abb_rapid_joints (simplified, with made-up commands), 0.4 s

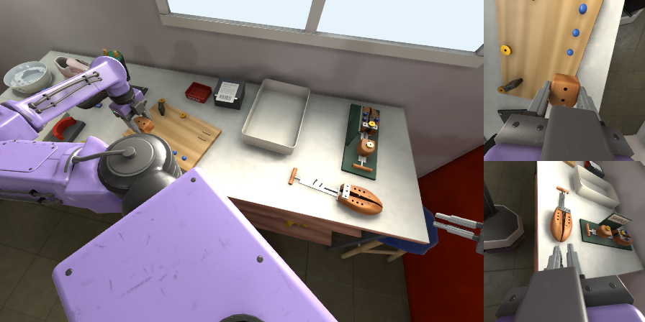R joints 84 41 66 53 135 91 3, 584 -223 134, -14 81 -56, 70 49 53, 14. L joints 86 141 78 113 -66 -91 -68, 134 629 135, 0 0 -100, -92 -39 0, 52. Torso joints 823. Base. Head 48 61. Camera 94 49 701, 32 36 -88, 75 -66 0
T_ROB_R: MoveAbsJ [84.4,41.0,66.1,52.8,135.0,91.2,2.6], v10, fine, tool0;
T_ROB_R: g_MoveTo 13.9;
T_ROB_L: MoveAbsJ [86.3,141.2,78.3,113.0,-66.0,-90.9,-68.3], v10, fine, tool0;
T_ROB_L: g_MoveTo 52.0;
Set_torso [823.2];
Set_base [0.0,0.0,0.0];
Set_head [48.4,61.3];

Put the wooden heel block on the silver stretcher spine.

T_ROB_R: MoveAbsJ [84.2,40.1,66.1,51.8,134.9,91.9,2.0], v10, fine, tool0;
T_ROB_L: MoveAbsJ [86.3,140.9,78.4,113.1,-66.0,-91.0,-68.4], v10, fine, tool0;
T_ROB_L: g_MoveTo 42.0;
Set_base [0.0,0.0,-0.3];
Set_head [48.3,61.3];
